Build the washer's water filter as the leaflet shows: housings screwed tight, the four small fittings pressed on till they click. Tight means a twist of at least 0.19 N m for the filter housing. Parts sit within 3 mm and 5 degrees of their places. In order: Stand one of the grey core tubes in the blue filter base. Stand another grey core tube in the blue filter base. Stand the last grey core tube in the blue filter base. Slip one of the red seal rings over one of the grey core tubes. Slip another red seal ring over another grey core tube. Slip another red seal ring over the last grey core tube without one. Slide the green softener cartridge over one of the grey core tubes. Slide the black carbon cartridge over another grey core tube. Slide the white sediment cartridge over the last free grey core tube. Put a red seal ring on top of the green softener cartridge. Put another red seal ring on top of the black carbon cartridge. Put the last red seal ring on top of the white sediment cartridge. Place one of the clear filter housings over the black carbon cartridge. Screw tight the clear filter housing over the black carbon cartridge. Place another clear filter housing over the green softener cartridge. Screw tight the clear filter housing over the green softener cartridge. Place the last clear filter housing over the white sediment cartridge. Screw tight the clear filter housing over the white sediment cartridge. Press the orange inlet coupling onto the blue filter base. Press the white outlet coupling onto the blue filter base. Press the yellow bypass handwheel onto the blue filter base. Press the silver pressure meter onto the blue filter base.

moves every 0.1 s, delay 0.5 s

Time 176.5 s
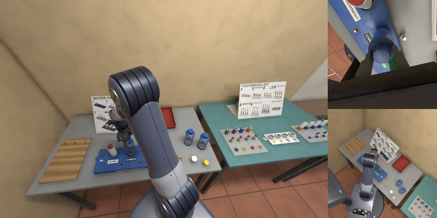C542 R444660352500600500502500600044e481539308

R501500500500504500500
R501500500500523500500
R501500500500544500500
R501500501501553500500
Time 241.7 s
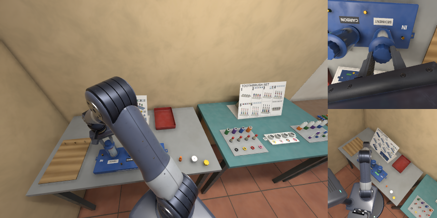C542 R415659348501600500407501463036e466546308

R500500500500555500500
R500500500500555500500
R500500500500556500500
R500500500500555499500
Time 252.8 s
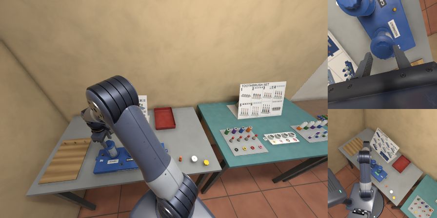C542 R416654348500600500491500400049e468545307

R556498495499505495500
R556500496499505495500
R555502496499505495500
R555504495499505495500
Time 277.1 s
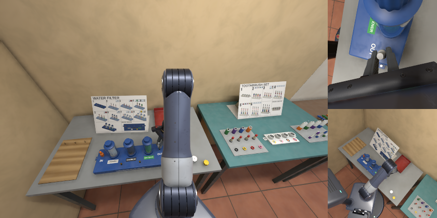C542 R490681356468591476440500580019e509550335

R500505500
R500505500500500500500
R500505500
R500505499
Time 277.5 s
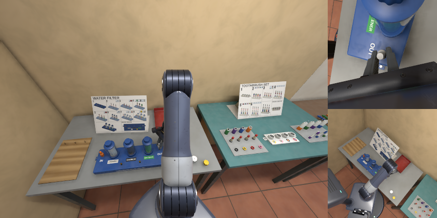C542 R490683356468591476440500580019e509552337

R500506499
R500507499
R500507499
R500507499
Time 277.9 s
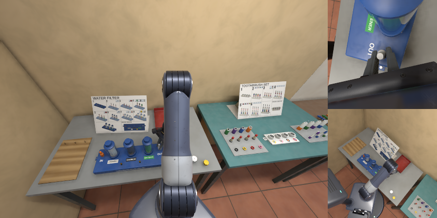C542 R490686356467591475441501580019e509554339

R500507499
R500506499
hold
hold
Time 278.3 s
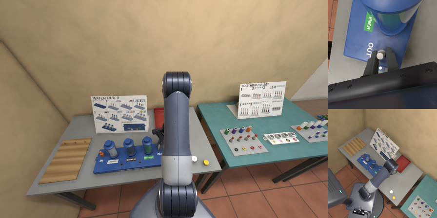C542 R490688356467591476441500580019e509555340

R499502499
R499499499
R500498499
hold
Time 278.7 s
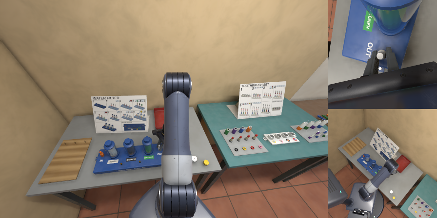C542 R490689356467591475441500580019e509556341

hold
R500499499
hold
hold
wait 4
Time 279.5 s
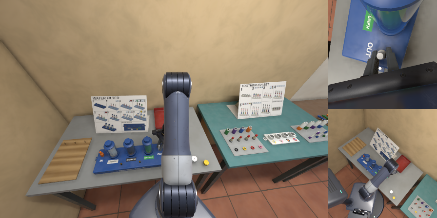C542 R490689356467591476441500580019e509556341

hold
R500500499500500500514
R500500499500500500512
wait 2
R500497500
R500486500
R500474499
R500466497
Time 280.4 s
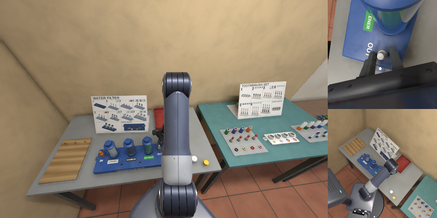C542 R490689356467591476441500580031e509556341

R501463494
R505470483
R508481473
R508494473
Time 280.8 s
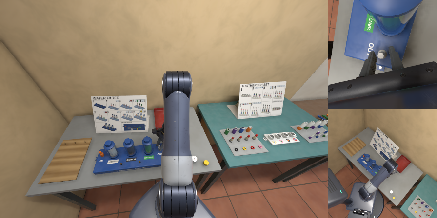C542 R490685356468591476441500580031e509554339

R505502480
R502503490
R501501497
hold
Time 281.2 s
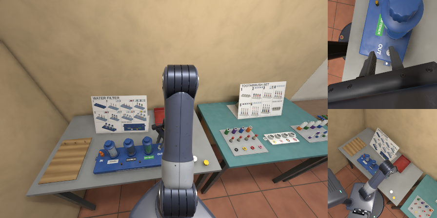C542 R491671351468591476441500581031e509544326

hold
hold
hold
R500500500
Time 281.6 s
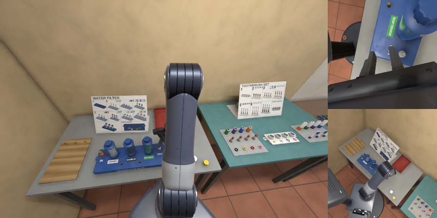C542 R493671344467591476441500580031e511541322

hold
R500500500
R500500500
hold
R500500500
B497501500
B488503500
B475507500
B463510500
B454513501
B448515501
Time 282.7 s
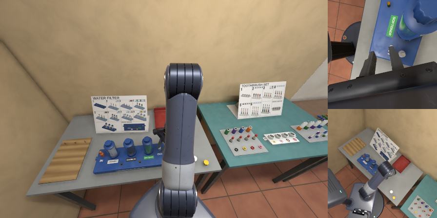C542 R493671344468591476441500580031e511541322

B442516500
B440517500
B440517501
B443516501
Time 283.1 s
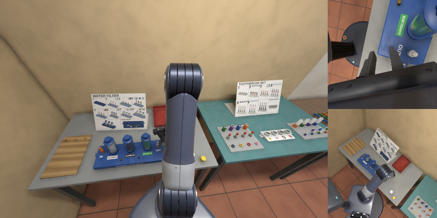C542 R493671344468591475441501580031e511541321

B449514500
B457512500
B466509501
B477506501
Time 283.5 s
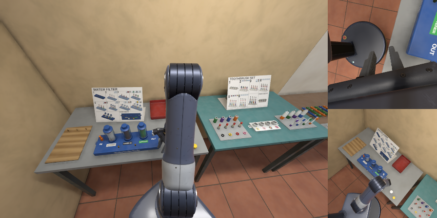C542 R493671344467591476441500580031e510541322

B490503500
hold
hold
hold
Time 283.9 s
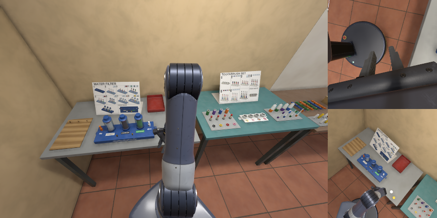C542 R493671345467591476441500580031e510541323

hold
R505493505500503500521
R511487512500508500500
R520487521501512499500
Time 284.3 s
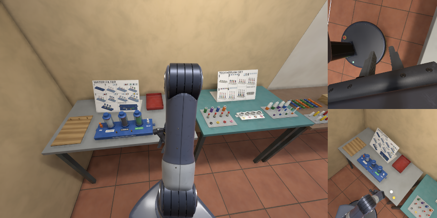C542 R493671344467591476441500581031e511541322

R528492531501515499500
R533497536500516499500
R535501538500517498500
R535504539501517498500
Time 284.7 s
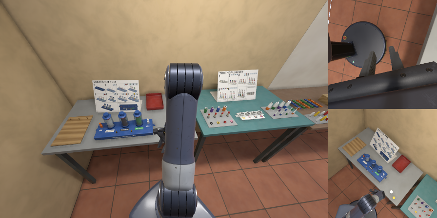C542 R494670345467591476442500582035e511541321

R535507538501517499500
R535510538501518499500
R534512537501518498500
R533515536500517498500
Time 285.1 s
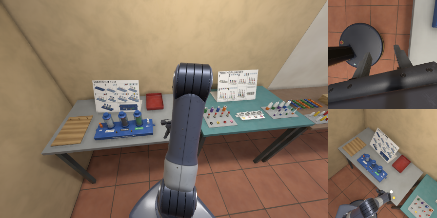C542 R505666358464592484461500592052e518541322

R533519535500517498500
R530524532500517498500
R524526526501515498500
R515524517501512499500
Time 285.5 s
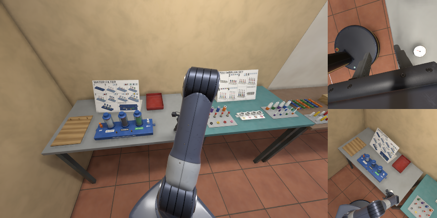C542 R521669375463593495487500599052e526548329

R507519508500508499500
R502510502500504499500
R500503499
hold
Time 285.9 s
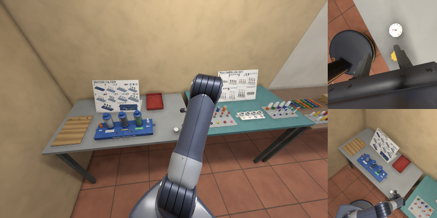C542 R535678390465594504513501599052e534558337

hold
hold
hold
R499499499
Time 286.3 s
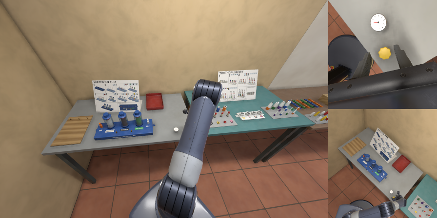C542 R540686395467594508525501597052e538564342

hold
R499499499
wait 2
R502510500
R503521500
R502524500
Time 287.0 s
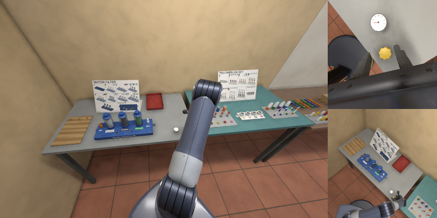C542 R540686394467594508526500597052e538564342

R501520500501500500500
R500512500
R500504499
hold
R500499499500500500460
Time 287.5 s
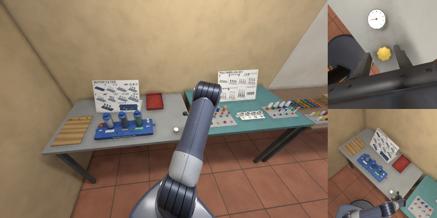C542 R541692394467594508525501597052e539567344

R500499500500500500460
R500499499500500500460
R499499499500500500462
hold
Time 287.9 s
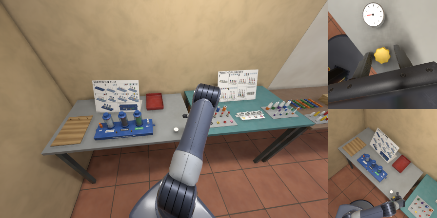C542 R541697395467594509525500597052e540571346

hold
hold
hold
R500489499500501500500
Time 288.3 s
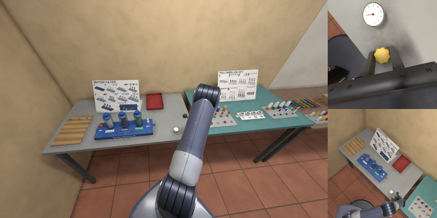C542 R541696394467594509525500597032e540571346

R497478500500503500500
R489469500500508499500
R478464500500512499500
R467467499500514500500
R458473500500514501500
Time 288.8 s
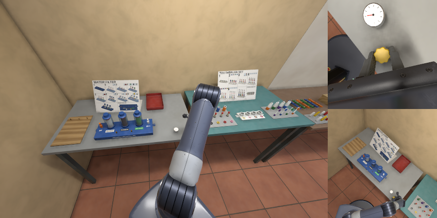C542 R541696394467594509526500597032e540571346

R453480500500515501500
R451485500500515500500
R450489499500515500500
R450491499500515500500
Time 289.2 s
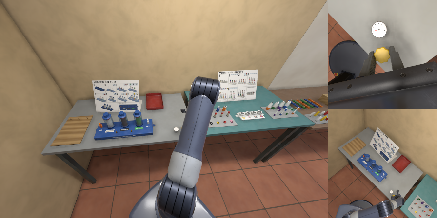C542 R534682395469594514539499592032e535561340

R450493500500515501500
R449495500500515501500
R450498499500515500500
R450499499500515500500
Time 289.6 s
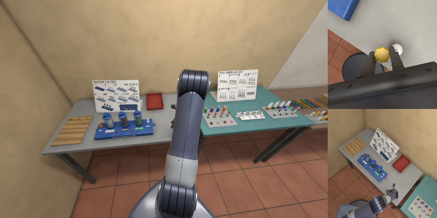C542 R513674395473594520559499581032e521551335

R450500500500515500500
R450501500500515500500
R450502499500515501500
R451503499500516501500
